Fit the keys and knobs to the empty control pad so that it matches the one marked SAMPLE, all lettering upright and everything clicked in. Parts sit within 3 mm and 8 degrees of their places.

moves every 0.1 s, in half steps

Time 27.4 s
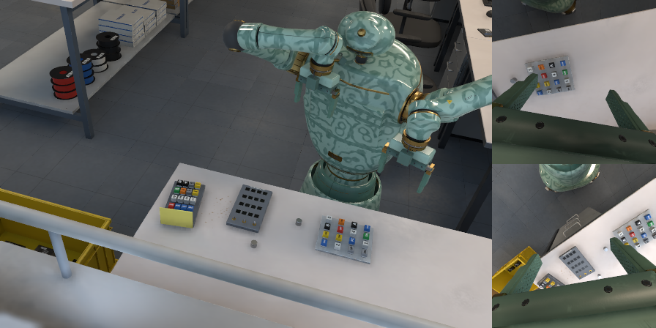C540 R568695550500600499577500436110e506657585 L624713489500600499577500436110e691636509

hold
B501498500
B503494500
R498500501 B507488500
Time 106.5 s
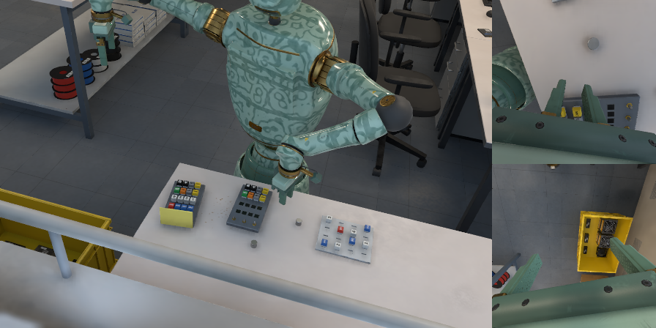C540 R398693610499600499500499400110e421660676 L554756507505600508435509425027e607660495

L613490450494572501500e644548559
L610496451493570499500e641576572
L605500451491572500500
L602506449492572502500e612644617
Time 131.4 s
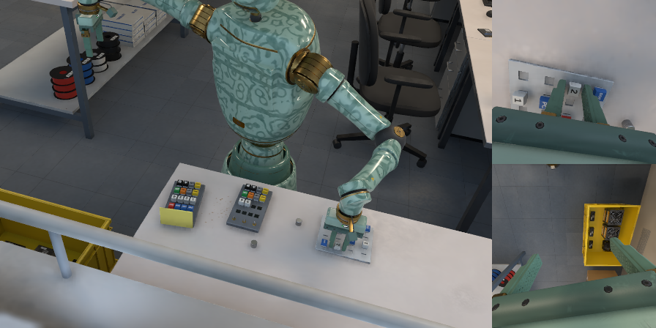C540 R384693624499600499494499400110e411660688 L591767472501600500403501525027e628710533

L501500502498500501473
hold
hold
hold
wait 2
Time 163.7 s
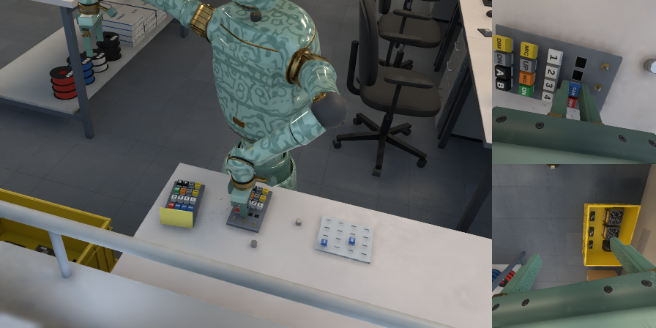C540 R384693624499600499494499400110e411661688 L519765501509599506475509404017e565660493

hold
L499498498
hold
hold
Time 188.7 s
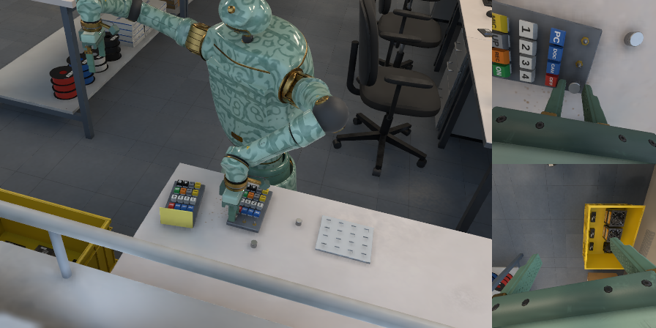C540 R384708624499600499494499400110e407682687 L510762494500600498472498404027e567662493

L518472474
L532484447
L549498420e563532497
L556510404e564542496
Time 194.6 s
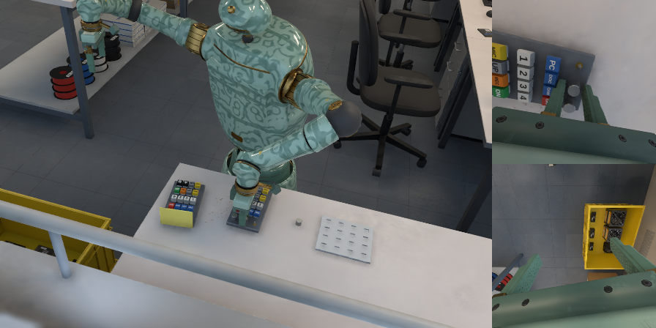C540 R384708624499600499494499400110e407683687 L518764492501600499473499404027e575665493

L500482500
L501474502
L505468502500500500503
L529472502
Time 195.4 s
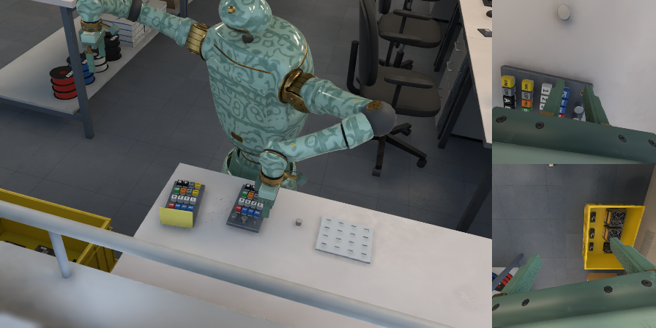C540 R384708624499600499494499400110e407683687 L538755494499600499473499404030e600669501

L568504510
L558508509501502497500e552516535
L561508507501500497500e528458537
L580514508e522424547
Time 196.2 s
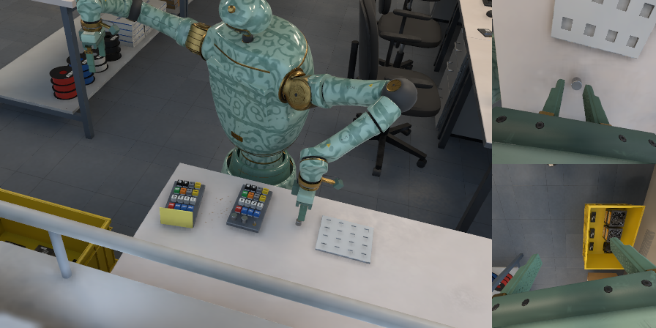C540 R384708624499600499494499400110e407682687 L564761497501600499472500404030e617661518

hold
hold
hold
L486500496
L477500492501500502500
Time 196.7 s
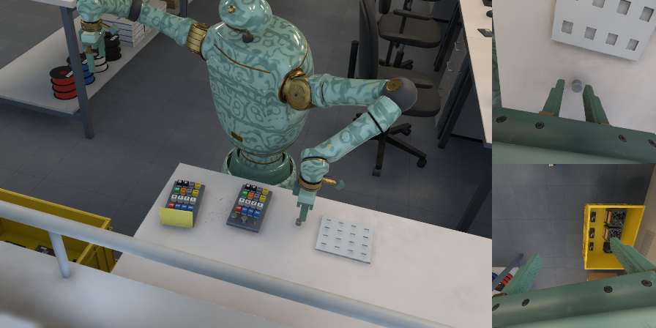C540 R384708624499600499494499400110e407682687 L564761497501600499472500404030e617661518

L483500494
hold
hold
hold
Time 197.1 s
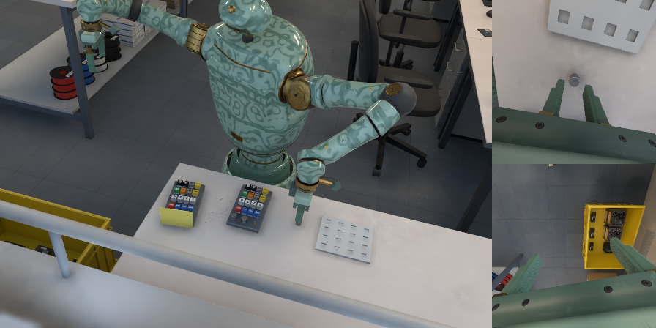C540 R384708624499600499494499400110e407682687 L561762496500600500473500404030e616663516

L502512499
L502522499500498500500
L501528502
L501526502
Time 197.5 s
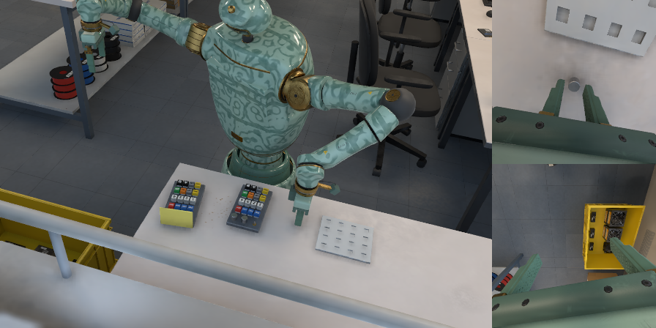C540 R384708624499600499494499400110e407682687 L561766496500600500473500404030e616666514

L500520500
L500512500
hold
L500500500
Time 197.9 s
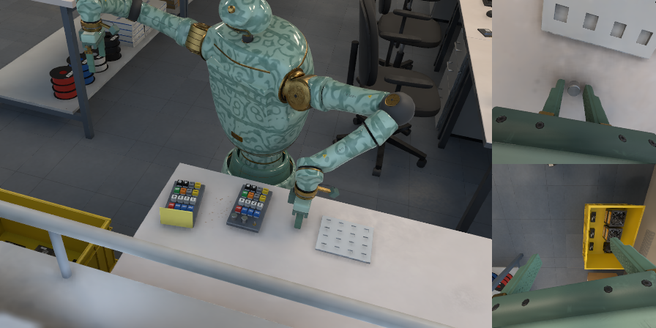C540 R384708624499600499494499400110e407682687 L561769496500600500474500404030e616668513

L500500500500500500469
hold
hold
hold
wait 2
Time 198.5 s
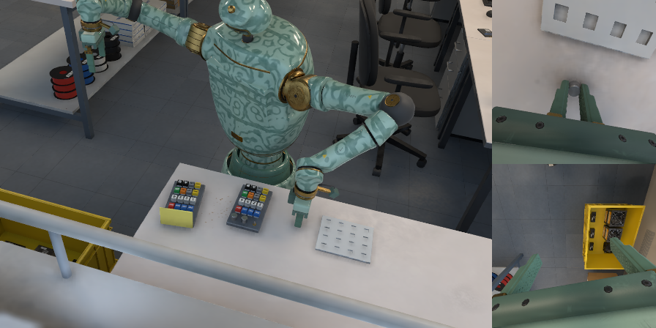C540 R384708624499600499494499400110e407682687 L561769496500600500474500404018e616669513

L500488500
L501476502
L501464502
L496458500
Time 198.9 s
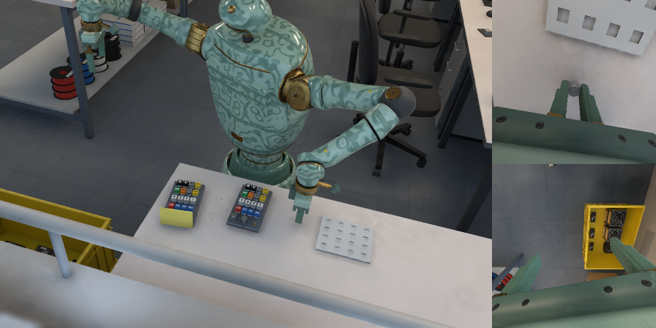C540 R384708624499600499494499400110e407682687 L561764496500600500474500404018e616665515

L475462496
L452470492500502500500
L448482490e493544472
L454490491500502500500
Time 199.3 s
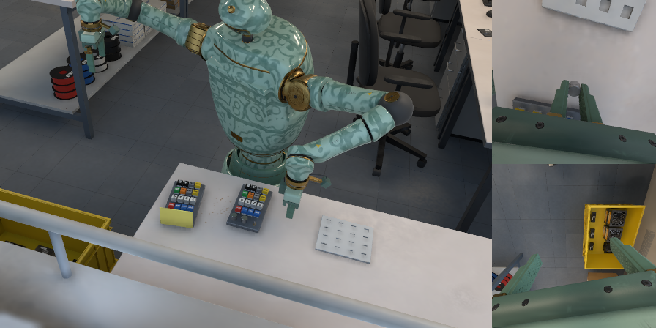C540 R384708624499600499494499400110e407682687 L552758494500600500473500404018e615667512

L459492493
L461490496500502500500e495576475
L460490497e504642479
L461494492e491700489
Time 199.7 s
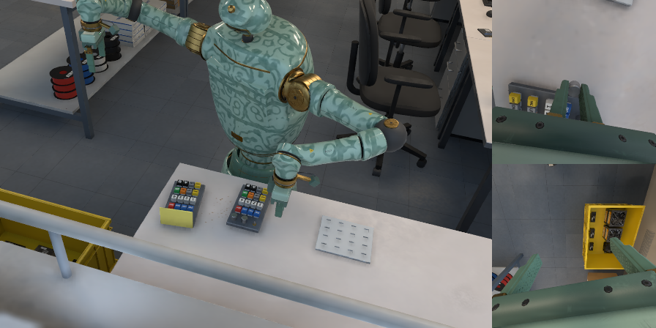C540 R384708624499600499494499400110e407682687 L543756493500600500473500404018e614686507

L451500486e457684485
L445504487497502499500e435624479
L440504490e432566472
L444506490e440538474
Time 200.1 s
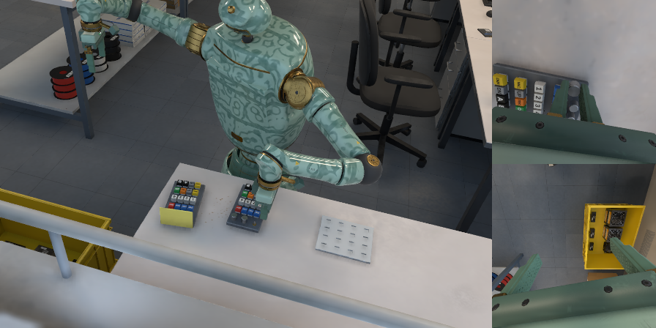C540 R384708624499600499494499400110e407683687 L532756491500600500473500404018e604715503

L451506491498500501500
L470504496
L488500500
hold
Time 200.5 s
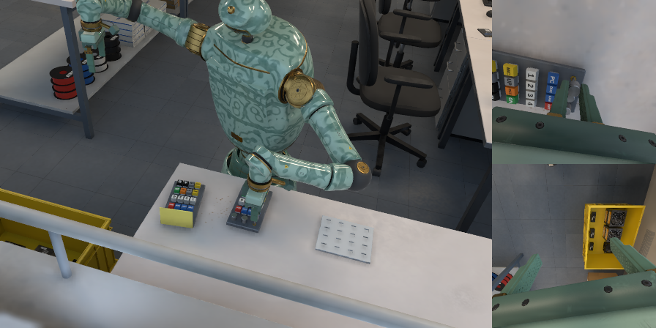C540 R384708624499600499494499400110e407683687 L526757490500600499472499404018e596719500

hold
hold
hold
L503500501
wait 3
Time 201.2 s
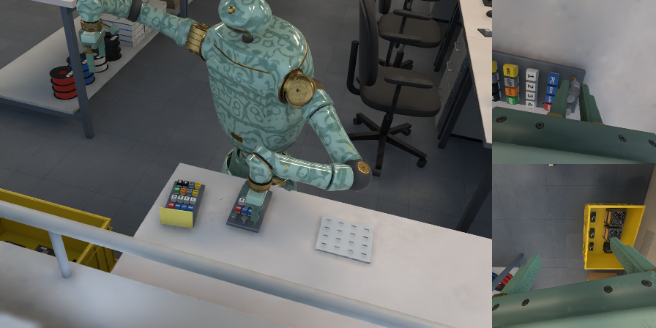C540 R384708624499600499494499400110e407683687 L526757490500600499473499404018e596719500

L499510503
L499520503
L499520503
L499516503
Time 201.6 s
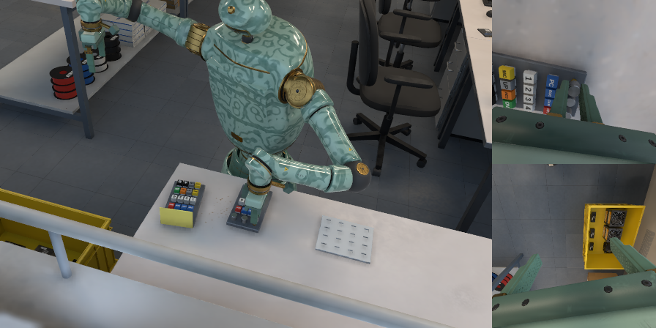C540 R384708624499600499494499400110e407683687 L526761490500600499473499404018e596721501

L498514501
L500512500
L503512501
L503512501
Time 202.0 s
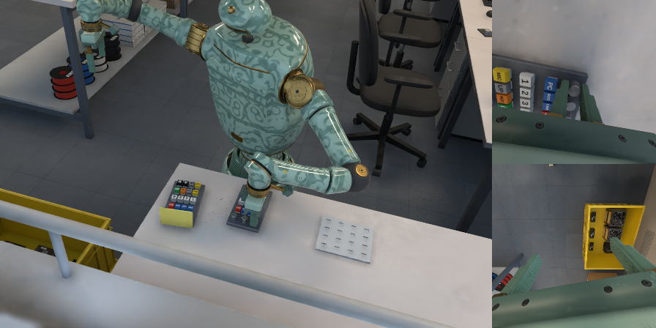C540 R384708624499600499494499400110e407683687 L526764490500600499473499404018e597722502

L503514501
L503516501
L503516501
hold
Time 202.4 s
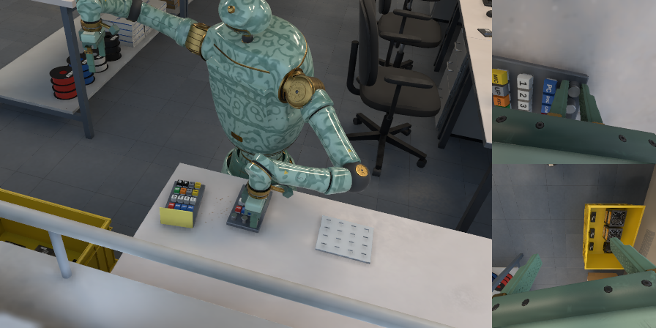C540 R384708624499600499494499400110e407683687 L526765490499600499473499404018e597723502

hold
L501506502
L500500500500500500510
L498500501500500500509
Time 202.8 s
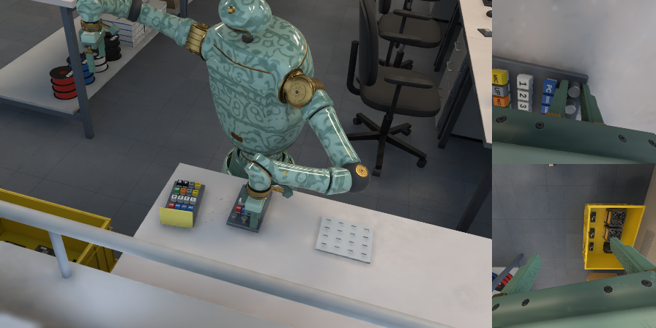C540 R384708624499600499494499400110e407683687 L526765490500600499473499404028e597723502

Le495506503
hold
L501496502
L503492501
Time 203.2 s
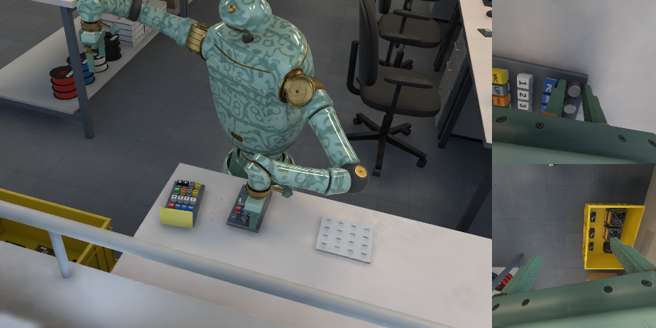C540 R384708624499600499494499400110e407682687 L526765490500600499473499404027e596724503

L502484499
L500474500
L501464502
L503448501
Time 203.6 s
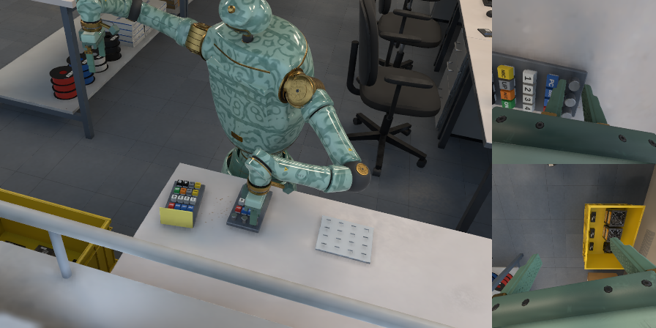C540 R384708624499600499494499400110e407682687 L526760490499600499473499404027e597720501

L505438502501500497540
L521434504501500497540
L540434510502500499540
L560426512502500499540
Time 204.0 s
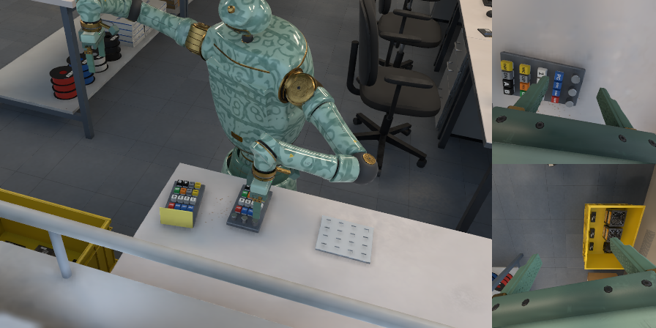C540 R384708624499600499494499400110e407682687 L530746491500600499472499404078e600709499

L572420515502500499532
L578428516
L575446515503498501500
L559468511e559386565
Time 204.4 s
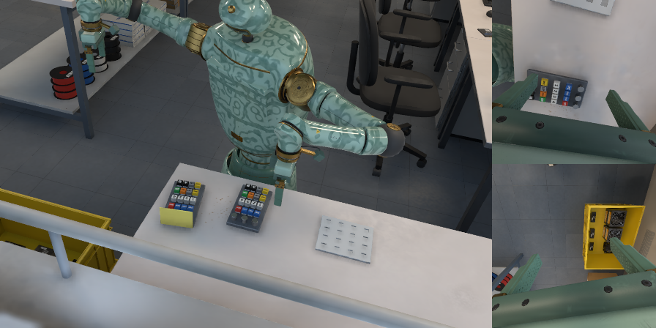C540 R384708624499600499494499400110e407682687 L546731494501600499473499404110e616687509

L541484507e535422551
L523494503500500500500
hold
hold
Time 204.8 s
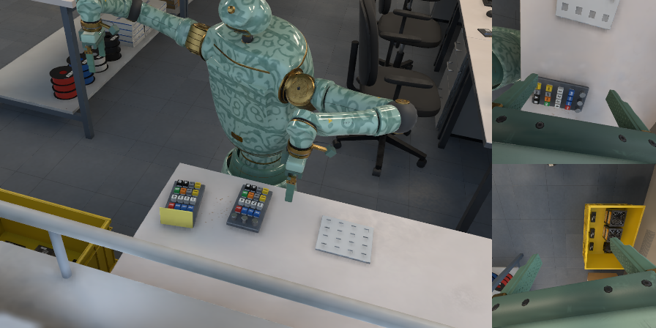C540 R384708624499600499494499400110e407683687 L551729495500600499472499404110e621676516

hold
hold
hold
hold
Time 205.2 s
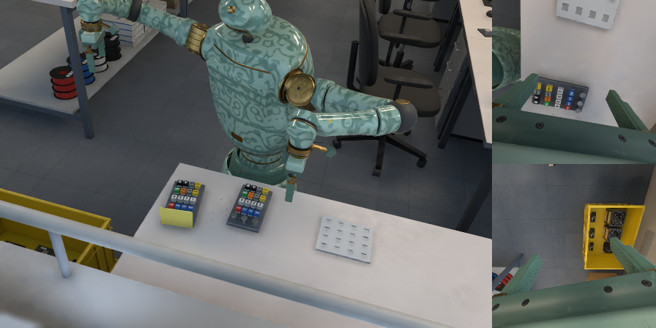C540 R384708624499600499494499400110e407683687 L551729495501600499472500404110e621676516

hold
hold
hold
hold
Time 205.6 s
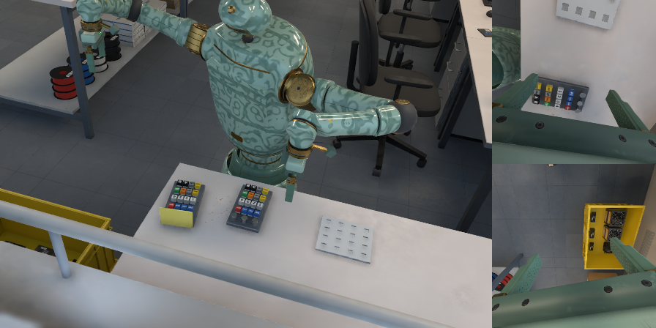C540 R384708624499600499494499400110e407683687 L551729495501600499472500404110e621676516

done
